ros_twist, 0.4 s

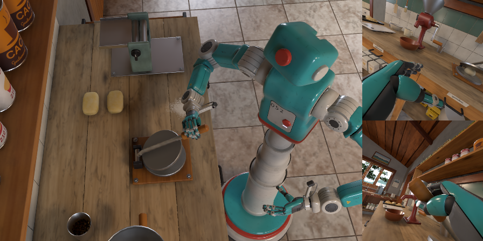R 309 -152 159, 52 81 -27, 54 -7 84, 1, tips 9 30 80, 14 45 82, 2 36 84, -8 41 79, -19 47 72. L 295 124 73, 6 -97 -25, -100 -6 2, 63, tips 10 8 81, 14 -69 82, 3 -70 83, -8 -70 80, -19 -69 68. Camera 811 231 1221, -40 -36 -84, -65 76 -2

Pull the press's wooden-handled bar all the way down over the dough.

right_twist: {linear: {x: -0.026, y: 0.026, z: -0.076}, angular: {x: -0.37, y: -0.16, z: 0.03}}
right_gripper: {position: 0.000}
right_thumb: {thumb_x: 0.000, thumb_y: 0.000, thumb_z: 0.000}
right_index: {index_x: 0.000, index_y: 0.000, index_z: 0.000}
right_middle: {middle_x: 0.000, middle_y: 0.000, middle_z: 0.000}
right_ring: {ring_x: 0.000, ring_y: -0.002, ring_z: -0.001}
right_little: {little_x: 0.000, little_y: 0.000, little_z: 0.000}
left_twist: {linear: {x: 0.001, y: 0.000, z: 0.000}, angular: {x: 0.00, y: 0.00, z: 0.00}}
left_gripper: {position: 0.063}
left_thumb: {thumb_x: 0.000, thumb_y: 0.000, thumb_z: 0.000}
left_index: {index_x: 0.000, index_y: 0.000, index_z: 0.000}
left_middle: {middle_x: 0.000, middle_y: 0.000, middle_z: 0.000}
left_ring: {ring_x: 0.000, ring_y: 0.000, ring_z: 0.000}
left_little: {little_x: 0.000, little_y: 0.000, little_z: 0.000}
